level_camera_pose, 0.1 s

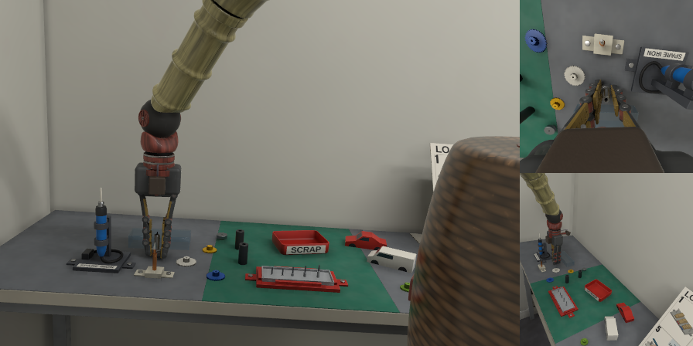R -198 371 883, 0 100 0, -99 -1 -16, 19. Camera 1197, 2 21 98, 100 -7 0
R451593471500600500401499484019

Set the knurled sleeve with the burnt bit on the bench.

R450594471499600500401499484038
